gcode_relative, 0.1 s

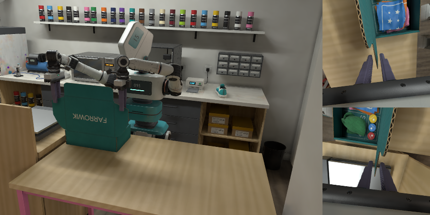R 506 -366 281, 0 0 -100, 100 4 0, 21. L 492 49 282, 1 0 -100, -100 -4 -1, 21. Base. Camera 1747 619 747, -91 -25 -32, -28 96 4

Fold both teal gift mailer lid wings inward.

G4 P0
